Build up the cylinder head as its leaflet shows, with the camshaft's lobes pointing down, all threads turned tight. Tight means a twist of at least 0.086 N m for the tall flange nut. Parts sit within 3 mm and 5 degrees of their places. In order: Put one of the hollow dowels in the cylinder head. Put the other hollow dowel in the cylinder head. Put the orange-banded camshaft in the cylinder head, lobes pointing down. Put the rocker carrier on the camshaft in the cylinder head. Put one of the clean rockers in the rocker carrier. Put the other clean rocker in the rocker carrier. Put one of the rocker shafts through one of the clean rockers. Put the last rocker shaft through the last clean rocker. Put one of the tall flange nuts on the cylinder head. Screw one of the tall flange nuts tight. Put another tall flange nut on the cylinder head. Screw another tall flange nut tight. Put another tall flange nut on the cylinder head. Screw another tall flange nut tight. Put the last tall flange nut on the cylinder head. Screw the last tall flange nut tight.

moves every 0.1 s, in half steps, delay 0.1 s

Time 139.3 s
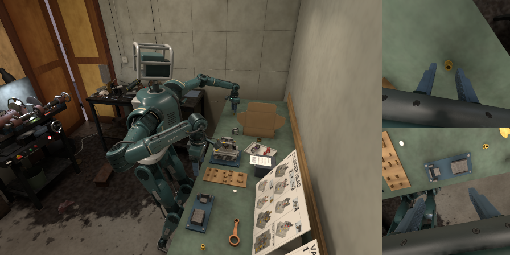C531 R500654423500600501471501404080e431619399 L578713669500600500471500596035e510634649

L504506509
L504516507
L503526505
L502532501
L500534500
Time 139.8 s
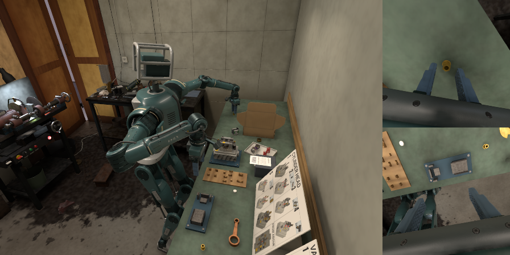C531 R500654423500600501471501404080e431619399 L579719671500600500471500596035e513637647

L500524500
L500512500
hold
L500502500
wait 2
L500500500500500500465
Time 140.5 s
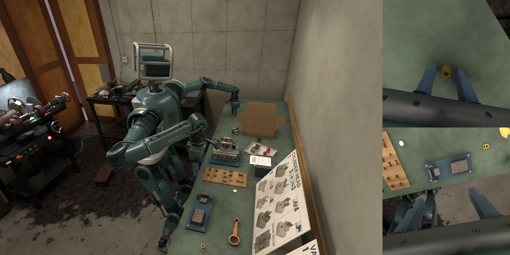C531 R500654423500600501471501404080e431619399 L579722671500600500471500596035e514639645

hold
hold
hold
hold
hold
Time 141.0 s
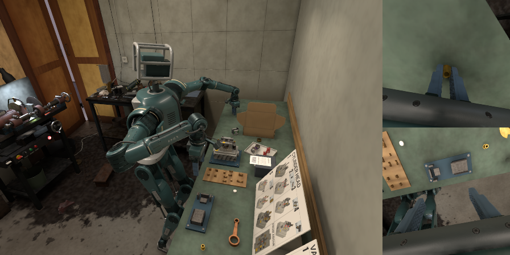C531 R500654423500600501471501404080e431619399 L579722671500600500471500596013e514639645

L500498500
L501488498
L499472496
L492448481500498500500
L486424459500494500500
L477406430500490500500
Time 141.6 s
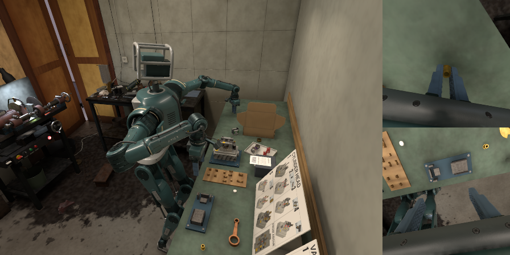C531 R500654423500600501471501404080e431619399 L578714667500600500469500595013e507633651

L469396407499488502500
L464394387499484502500
L460396376499482502500
L458414371499482502500
L458436369498482501500
